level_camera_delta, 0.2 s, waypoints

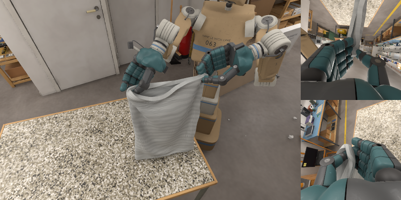R -78 494 502, -51 64 -57, -36 44 82, 0, tips 0 -13 179, 43 13 183, 14 13 183, -14 13 183, -43 13 183. L 207 456 556, -90 43 -11, 19 14 -97, 0, tips 0 24 180, 43 -2 183, 14 -2 183, -14 -2 183, -43 -2 183. Camera 1049, -2 74 68, 100 3 0

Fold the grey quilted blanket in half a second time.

R490529534504499492501t500504498i500498499m500498499r500498499l500498499 L492528533509512493499t500491497i500504498m500504498r500503499l500504498
